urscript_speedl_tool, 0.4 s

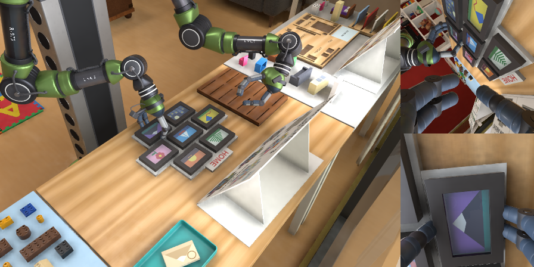R -132 812 821, -2 100 1, -76 -2 65, 69, tips 0 -41 145, 12 45 146, -12 45 146. L 173 705 881, -84 37 -39, 53 72 -46, 19, tips 0 19 145, 12 -18 147, -12 -17 147. Base. Camera 839, 2 71 71, 100 -4 0

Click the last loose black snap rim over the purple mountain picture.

speedl(in_tool([0.001, 0.001, -0.001, 0.00, 0.00, 0.00]), a=5) # right
rq_move(145) # right
set_thumb([0.000, 0.000, 0.000]) # right
set_index([0.000, 0.003, 0.002]) # right
set_middle([0.000, 0.000, 0.000]) # right
speedl(in_tool([0.000, 0.000, 0.000, 0.00, 0.00, 0.00]), a=5) # left
rq_move(216) # left
set_thumb([0.000, 0.000, 0.000]) # left
set_index([0.000, 0.000, 0.000]) # left
set_middle([0.000, 0.000, 0.000]) # left
set_base([0.000, 0.000, 0.000])
